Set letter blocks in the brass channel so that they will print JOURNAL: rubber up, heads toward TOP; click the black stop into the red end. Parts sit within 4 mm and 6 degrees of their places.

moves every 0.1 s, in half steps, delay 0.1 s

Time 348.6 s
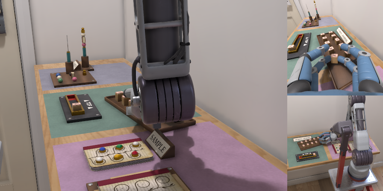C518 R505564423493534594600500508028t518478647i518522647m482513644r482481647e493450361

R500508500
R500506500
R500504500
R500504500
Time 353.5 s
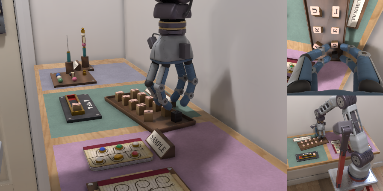C518 R517565427500600500584500554026t518479646i518521646m482520647r482479647e465437382

R497524500
R498516501
hold
hold
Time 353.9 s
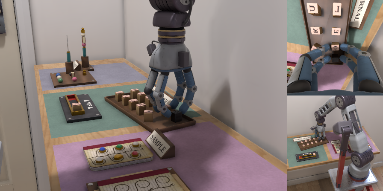C518 R516568427500600500584500554026t518479646i518521646m482520647r482479647e466439383

hold
Rt500505500i500494499
Ri500493498
Ri500493498
Ri500493498
Rt500502500i500493498
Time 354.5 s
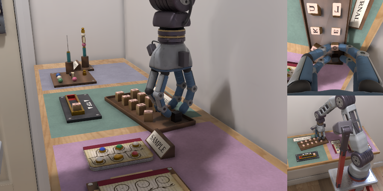C518 R516568427500600500584500554017t518483647i518516645m482520647r482479647e466439383

Rt500503500
Rt500505500
Rt500507499i500495498
Rt500508498
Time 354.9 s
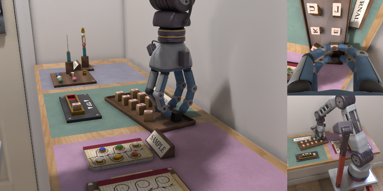C518 R516568427500600500584500554016t518483648i518515645m482520647r482479647e466439383

Rt500508496
hold
hold
hold
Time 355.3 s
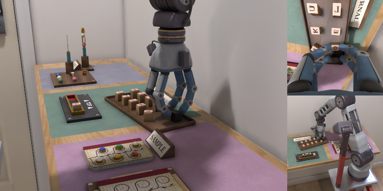C518 R516568427500600500584500554016t518485646i518517645m482520647r482479647e466439383

R500488500
R500474500
R490458500500502500500
R474454503500504500500
